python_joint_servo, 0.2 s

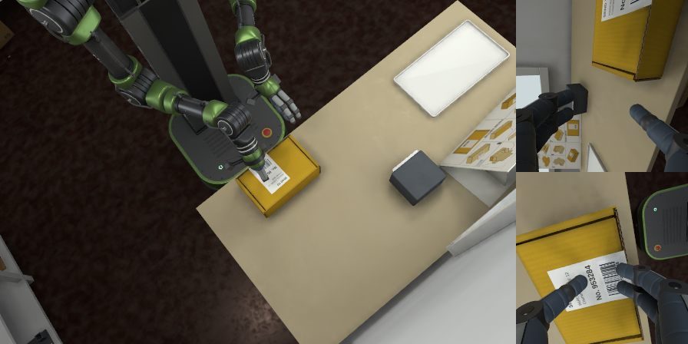R joints -26 2 104 -23 -70 -146, 508 -58 930, 3 -1 -100, -99 12 -3, 33, tips 0 -26 145, 12 25 146, -12 24 146. L joints -28 -22 124 -9 -87 31, 444 117 963, 85 5 -53, -53 -3 -85, 65, tips 0 41 145, 12 -40 147, -12 -41 147. Torso joints 727. Base. Camera 1005 -177 2334, -33 7 -94, 59 80 -14
right.servo_j([-0.459, 0.032, 1.814, -0.403, -1.229, -2.544])
right.gripper.move(0.033)
right.move_thumb(0.000, -0.026, 0.145)
right.move_index(0.012, 0.025, 0.146)
right.move_middle(-0.012, 0.024, 0.146)
left.servo_j([-0.495, -0.376, 2.160, -0.165, -1.515, 0.543])
left.gripper.move(0.065)
left.move_thumb(0.000, 0.041, 0.145)
left.move_index(0.012, -0.040, 0.147)
left.move_middle(-0.012, -0.041, 0.147)
torso.move(0.727)
base.move(0.000, 0.000, 0.000)

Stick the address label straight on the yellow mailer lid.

right.servo_j([-0.462, 0.025, 1.758, -0.414, -1.171, -2.516])
right.move_thumb(0.000, -0.025, 0.146)
right.move_index(0.012, 0.024, 0.146)
